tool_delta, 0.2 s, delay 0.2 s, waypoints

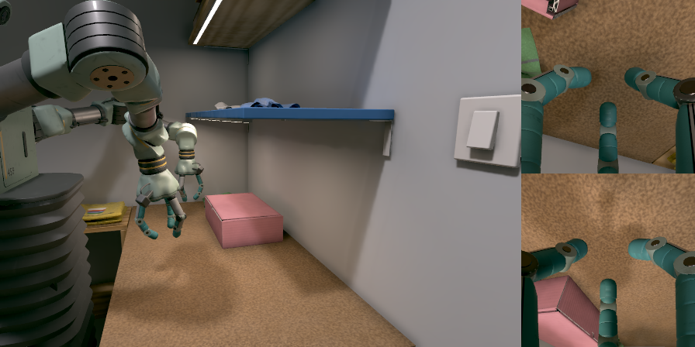R -222 266 743, 10 98 16, -85 0 53, 44, tips 0 -30 147, 26 15 147, -26 15 147. L -281 309 1238, 0 100 0, -27 0 -96, 36, tips 0 26 146, 23 -13 146, -22 -13 146. Base. Camera 385, 0 17 99, 100 -1 0

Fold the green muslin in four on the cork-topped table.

R500500500500500500500t500499500i501500500m499500500 L534441500500500511499t500500500i500500500m500500500 B500500500
